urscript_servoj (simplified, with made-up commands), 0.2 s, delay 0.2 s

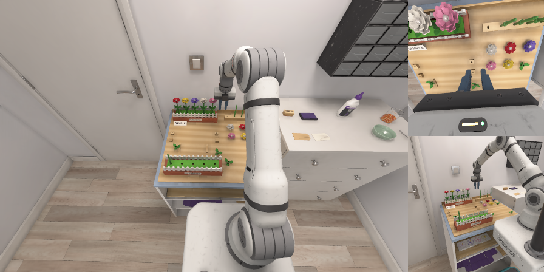R joints -6 42 80 0 58 5, 684 64 217, -1 0 -100, 1 -100 0, 22. Torso joints 587. Base. Head 2 51. Camera 0 152 793, 63 2 -78, 3 -100 0
servoj([-0.1013, 0.7370, 1.4047, 0.0043, 1.0069, 0.0876])
rq_move(204)
set_torso([0.587])
set_base([0.000, 0.000, 0.0000])
set_head([0.0314, 0.8897])

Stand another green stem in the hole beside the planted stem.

servoj([0.0064, 0.9393, 1.0771, 0.0004, 1.1283, -0.0174])
set_base([0.000, 0.000, -0.0003])
set_head([0.0285, 0.8881])
